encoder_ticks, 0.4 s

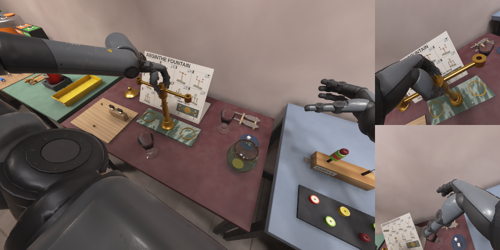R joints 21 61 -13 113 -103 31 -113, 576 -97 392, 22 91 -34, 97 -21 7, 96, tips 17 -13 122, 29 106 124, 6 107 125, -18 107 121. L joints 65 119 -82 129 84 -32 41, 497 405 269, 0 -17 -99, -100 -7 1, 32, tips 17 -22 124, 26 -70 125, 6 -71 124, -14 -43 56. Torso joints 632. Camera 112 39 662, 53 33 -78, 53 -85 0
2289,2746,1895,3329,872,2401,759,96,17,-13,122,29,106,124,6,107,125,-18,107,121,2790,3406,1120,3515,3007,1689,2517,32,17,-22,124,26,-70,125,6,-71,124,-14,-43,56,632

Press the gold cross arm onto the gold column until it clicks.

2300,2740,1887,3320,868,2404,760,96,17,-13,122,29,106,124,6,107,125,-18,107,121,2770,3380,1105,3502,2971,1710,2540,17,25,-73,98,24,-41,114,6,-46,112,-13,-43,56,631
